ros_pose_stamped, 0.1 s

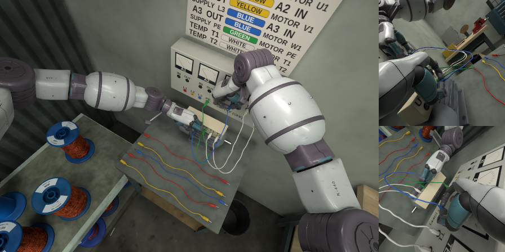R 846 -74 296, 25 -41 -88, 6 91 -41, 0, tips 25 44 133, 30 69 135, 9 55 79. L 763 20 139, 22 -56 -80, -3 81 -58, 0, tips 26 -45 133, 30 -70 135, 9 -55 79. Base. Camera 336 -116 879, 49 20 -85, 49 -87 8
right_pose: {position: {x: 0.8460, y: -0.0736, z: 0.2960}, orientation: {x: 0.002, y: 0.969, z: -0.211, w: 0.131}}
right_gripper: {position: 0.0000}
right_thumb: {thumb_x: 0.0248, thumb_y: 0.0444, thumb_z: 0.1329}
right_index: {index_x: 0.0300, index_y: 0.0687, index_z: 0.1354}
right_middle: {middle_x: 0.0089, middle_y: 0.0554, middle_z: 0.0789}
left_pose: {position: {x: 0.7630, y: 0.0197, z: 0.1386}, orientation: {x: -0.050, y: 0.947, z: -0.301, w: 0.100}}
left_gripper: {position: 0.0000}
left_thumb: {thumb_x: 0.0258, thumb_y: -0.0450, thumb_z: 0.1331}
left_index: {index_x: 0.0301, index_y: -0.0695, index_z: 0.1351}
left_middle: {middle_x: 0.0089, middle_y: -0.0554, middle_z: 0.0788}
base: {forward: 0.0000, left: 0.0000, turn_left: 0.000}

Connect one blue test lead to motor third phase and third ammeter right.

right_pose: {position: {x: 0.8511, y: -0.0715, z: 0.2960}, orientation: {x: 0.000, y: 0.969, z: -0.209, w: 0.132}}
right_gripper: {position: 0.0003}
right_thumb: {thumb_x: 0.0260, thumb_y: 0.0594, thumb_z: 0.1254}
right_index: {index_x: 0.0302, index_y: 0.0548, index_z: 0.1270}
right_middle: {middle_x: 0.0089, middle_y: 0.0554, middle_z: 0.0788}
left_pose: {position: {x: 0.7680, y: 0.0207, z: 0.1386}, orientation: {x: -0.049, y: 0.947, z: -0.301, w: 0.100}}
left_gripper: {position: 0.0001}
left_thumb: {thumb_x: 0.0262, thumb_y: -0.0601, thumb_z: 0.1249}
left_index: {index_x: 0.0302, index_y: -0.0564, index_z: 0.1275}
left_middle: {middle_x: 0.0089, middle_y: -0.0554, middle_z: 0.0786}
base: {forward: -0.0001, left: 0.0000, turn_left: 0.000}
